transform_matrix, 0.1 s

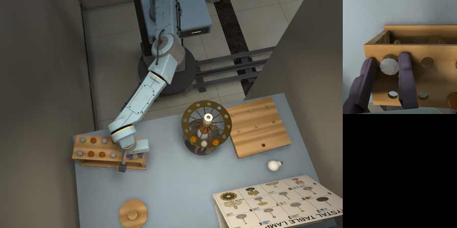R 756 -278 902, 30 -2 -95, -7 -100 0, 31. Base. Camera 996 -148 1947, -35 6 -94, 21 98 -2
matrix: 0.952 -0.072 0.298 0.756 -0.069 -0.997 -0.020 -0.278 0.298 -0.001 -0.954 0.902; gripper: 0.031
base: 0.000 0.000 0.000

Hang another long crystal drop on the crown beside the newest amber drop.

matrix: 0.952 -0.072 0.299 0.756 -0.069 -0.997 -0.020 -0.276 0.299 -0.001 -0.954 0.904
